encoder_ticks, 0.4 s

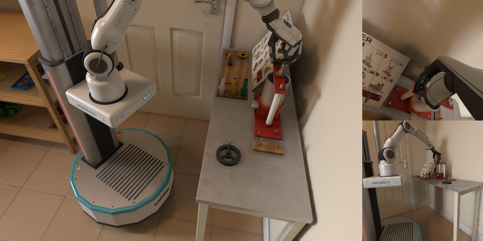R joints -42 30 76 -36 48 27, 641 476 992, 0 1 -100, 96 27 0, 20, tips 15 42 176, 34 82 178, 9 86 178, -14 59 81, -31 59 73. Torso joints 457. Base. Camera 839 -543 1594, -40 57 -71, 82 57 -1
1568,2394,2914,1639,2598,2354,20,15,42,176,34,82,178,9,86,178,-14,59,81,-31,59,73,457,0,0,2048

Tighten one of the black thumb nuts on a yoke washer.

1531,2436,2846,1476,2767,2568,4,29,75,165,31,67,172,8,67,170,-14,60,79,-31,60,72,458,0,0,2048
